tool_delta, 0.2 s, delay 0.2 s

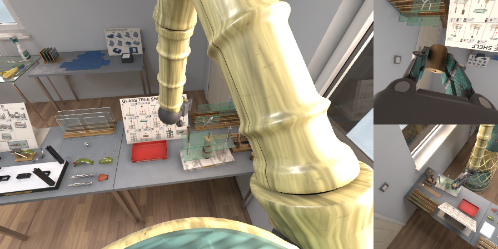R -9 525 680, 24 45 86, -96 -5 29, 38. Base. Head -23 45. Camera 894, 0 70 71, 100 0 0

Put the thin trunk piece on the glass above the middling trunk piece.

R474411465489521485462 B500500500 E501500
